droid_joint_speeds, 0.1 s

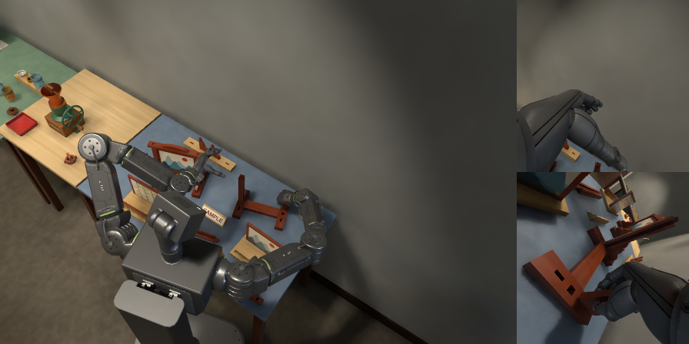R joints 71 42 -94 62 127 -45 -102, 618 -220 876, 37 2 -93, -5 100 0, 7, tips 11 28 104, 20 47 105, 4 48 105, -9 36 47, -18 35 43. L joints 137 35 -106 142 -137 77 -12, 439 3 1290, 56 -68 -47, -83 -50 -26, 81, tips 13 10 103, 18 -89 104, 3 -89 105, -11 -90 102, -24 -88 86. Torso joints 772. Base. Camera -416 -392 2523, 57 17 -81, 33 -94 4

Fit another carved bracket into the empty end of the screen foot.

[0.00, 0.00, 0.00, 0.00, 0.00, 0.00, 0.00, 1.00, 0.000, 0.000, 0.000, 0.000, 0.000, 0.000, 0.000, 0.000, 0.000, 0.000, 0.000, 0.000, 0.000, 0.000, 0.000, 0.00, 0.00, 0.00, 0.00, 0.00, 0.00, 0.00, 0.00, 0.000, 0.000, 0.000, 0.000, 0.000, 0.000, 0.000, 0.000, 0.000, 0.000, 0.000, 0.000, 0.000, 0.000, 0.000, 0.000, 0.000, 0.000, 0.00]
